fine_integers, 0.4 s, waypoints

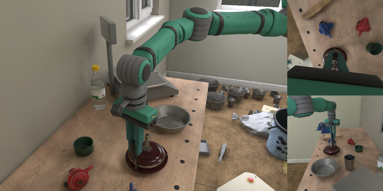R 25 762 130, 0 0 -100, 93 38 0, 17. Camera -455 1011 637, 75 -43 -50, -50 -87 1
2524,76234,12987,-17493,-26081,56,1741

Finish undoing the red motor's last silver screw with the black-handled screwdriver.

2345,76122,12935,-4706,-31094,35,817
